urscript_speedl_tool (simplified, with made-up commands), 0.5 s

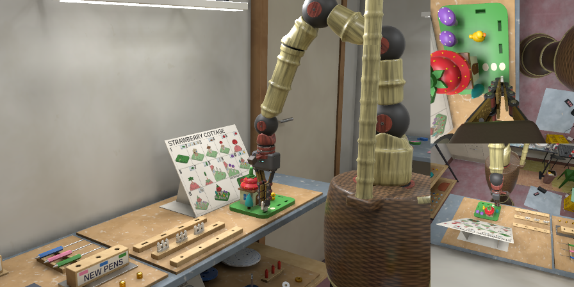R 173 576 1664, 0 100 0, 78 0 -63, 5. Base. Camera 645, 0 21 98, 100 1 0

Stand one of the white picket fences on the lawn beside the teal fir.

speedl(in_tool([-0.001, 0.001, 0.022, 0.00, 0.00, 0.00]), a=5)
rq_move(255)
set_base([0.000, 0.000, 0.000])
